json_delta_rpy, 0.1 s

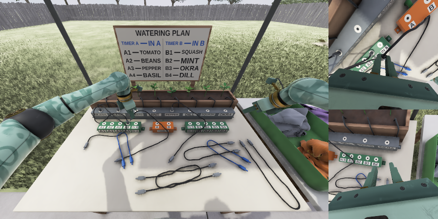R 559 -426 197, 48 16 -86, 33 -94 1, 34. L 582 179 137, 3 -3 -100, -84 -55 0, 13. Base. Head 0 43. Camera 159 0 574, 73 0 -68, 0 -100 0

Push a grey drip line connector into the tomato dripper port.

{"left": {"position": {"x": 7.4, "y": -0.6, "z": 4.3}, "rotation": {"roll": -3.0, "pitch": -2.5, "yaw": 5.2}, "grip": 0.00}}
